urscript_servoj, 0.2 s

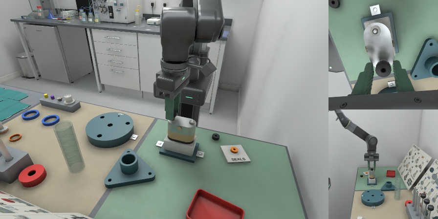R joints -18 33 93 0 53 -66, 513 78 987, 0 0 -100, 99 -12 0, 32. Torso joints 500. Base. Camera 940 200 1279, -80 -27 -54, -34 94 2
servoj([-0.3108, 0.5827, 1.6276, 0.0060, 0.9290, -1.1473])
rq_move(182)
set_torso([0.500])
set_base([0.000, 0.000, 0.0000])

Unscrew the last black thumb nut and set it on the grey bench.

servoj([-0.3155, 0.5865, 1.6252, -0.0019, 0.9335, -0.6494])
